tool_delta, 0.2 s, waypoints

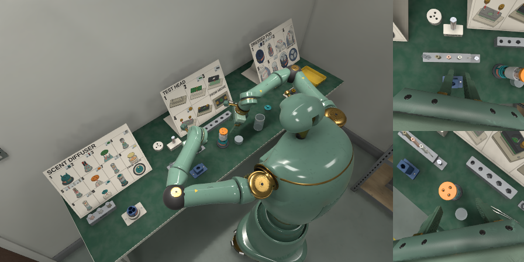R 128 1101 871, -34 94 -1, -1 1 100, 78. L -80 1087 721, -16 94 31, 89 0 46, 24. Base. Camera 2090, -4 79 61, 100 6 0

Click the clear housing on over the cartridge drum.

R453525486501499496500 L500500500500500500500 B500500500
